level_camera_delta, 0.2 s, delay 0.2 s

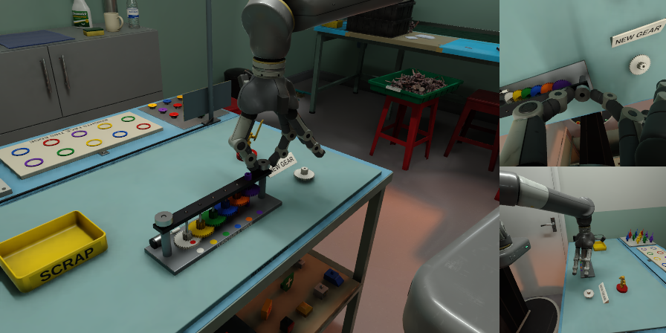R 39 378 715, -1 100 0, 89 0 46, 25, tips 0 -26 176, 30 121 160, 0 22 177, -30 117 164. Base. Camera 493, 1 49 87, 100 -3 0

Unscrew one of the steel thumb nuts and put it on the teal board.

R500499500500410500485t500508498i500488509m500490497r500493505 B500500500
